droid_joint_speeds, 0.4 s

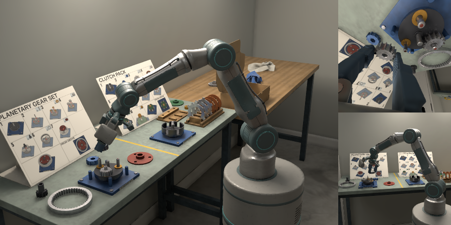R joints -45 22 93 -15 38 28, 528 441 116, 44 21 -87, -45 89 -1, 48. Torso joints 19. Base. Camera -450 1593 838, 46 -81 -36, -87 -49 -2

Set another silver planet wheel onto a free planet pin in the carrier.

[-0.16, 0.09, -0.11, -0.08, 0.05, 0.19, 0.57, 0.000, 0.000, 0.000, 0.000]
